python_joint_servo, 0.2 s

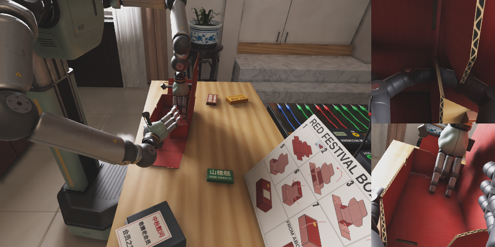R joints 47 58 -97 92 5 55 112, 430 -107 94, 0 100 -3, 92 1 39, 116, tips 0 -68 146, 23 66 148, 0 66 148, -23 67 148. L joints 89 19 -118 99 -66 -9 78, 479 109 21, 5 8 -100, 1 100 8, 0, tips 0 11 128, 23 -82 143, 0 -5 130, -23 -80 145. Torso joints 732. Base. Camera 619 -817 586, -10 81 -58, 99 15 3
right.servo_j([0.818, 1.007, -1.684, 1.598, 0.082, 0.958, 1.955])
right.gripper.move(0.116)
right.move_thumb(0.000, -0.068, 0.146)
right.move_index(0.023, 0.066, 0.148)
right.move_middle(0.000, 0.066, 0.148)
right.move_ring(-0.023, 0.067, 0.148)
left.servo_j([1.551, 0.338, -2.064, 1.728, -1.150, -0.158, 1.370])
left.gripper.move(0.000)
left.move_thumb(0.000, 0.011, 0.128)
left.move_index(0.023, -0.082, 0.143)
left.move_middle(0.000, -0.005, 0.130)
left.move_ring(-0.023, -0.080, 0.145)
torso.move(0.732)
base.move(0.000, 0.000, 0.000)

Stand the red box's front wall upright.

right.servo_j([0.823, 0.997, -1.675, 1.593, 0.067, 0.950, 1.982])
right.gripper.move(0.103)
right.move_thumb(0.000, -0.058, 0.149)
right.move_index(0.023, 0.063, 0.149)
right.move_middle(0.000, 0.062, 0.149)
right.move_ring(-0.023, 0.064, 0.149)
left.servo_j([1.530, 0.262, -2.090, 1.681, -1.196, -0.171, 1.412])
left.move_thumb(0.000, 0.002, 0.122)
left.move_index(0.023, -0.078, 0.145)
left.move_middle(0.000, 0.012, 0.119)
left.move_ring(-0.023, -0.080, 0.144)
torso.move(0.731)
